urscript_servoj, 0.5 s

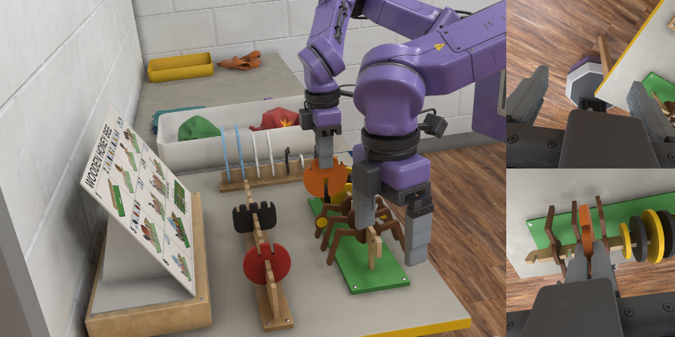R joints 133 54 47 116 -44 -90 95, 453 -236 220, 0 -1 -100, -32 -95 1, 8. L joints 136 6 26 72 1 -84 48, 590 140 288, 0 0 -100, 0 -100 0, 94. Torso joints 714. Base. Camera 982 625 688, -36 -83 -42, -90 43 -10
servoj([2.3253, 0.9372, 0.8261, 2.0205, -0.7723, -1.5699, 1.6649]) # right
rq_move(232) # right
servoj([2.3819, 0.0984, 0.4551, 1.2504, 0.0226, -1.4634, 0.8422]) # left
rq_move(0) # left
set_torso([0.714])
set_base([0.000, 0.000, 0.0000])

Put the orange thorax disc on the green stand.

servoj([2.3018, 0.7933, 0.8760, 2.1503, -0.7972, -1.4409, 1.8520]) # right
rq_move(254) # right
servoj([2.3827, 0.0974, 0.4559, 1.2485, 0.0242, -1.4662, 0.8435]) # left
set_torso([0.713])
set_base([0.000, 0.000, 0.0002])
